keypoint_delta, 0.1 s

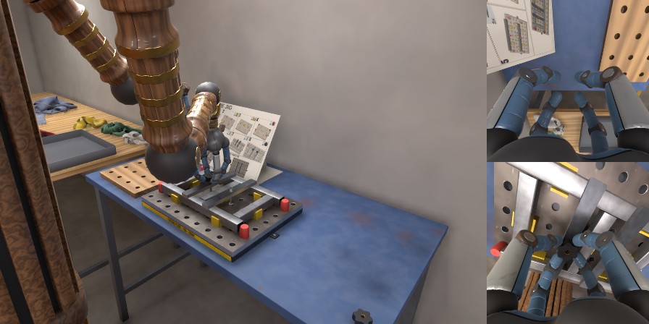R -109 492 1019, 0 100 0, 44 0 -90, 34, tips 0 -27 179, 26 -1 179, 1 27 179, -27 0 179. L -308 397 1414, 0 100 0, 5 0 -100, 42, tips 0 31 179, 31 0 179, 0 -30 179, -31 0 179. Base. Camera 1454, 0 39 92, 100 -1 0

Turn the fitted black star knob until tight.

R499499500507500506495499492t500499499i501500499m500501499r499500499 L500500500500500495500500504t500500500i500500500m500500500r500500500 B500500500
